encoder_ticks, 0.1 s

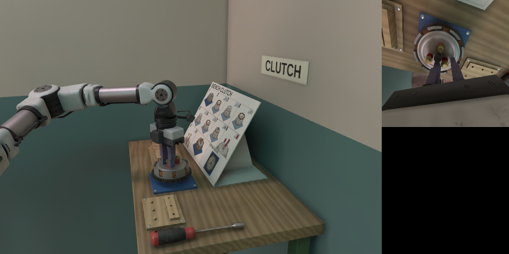R joints -56 103 85 99 76 93 -54, 745 42 80, 0 0 -100, 16 -99 0, 25. Torso joints 570. Base. Camera 345 -682 464, 53 79 -31, 82 -57 -2
1412,3222,3010,3180,2913,3106,1437,25,570,0,0,2048

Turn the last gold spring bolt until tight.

1412,3250,3024,3176,2889,3088,1170,25,570,0,0,2048
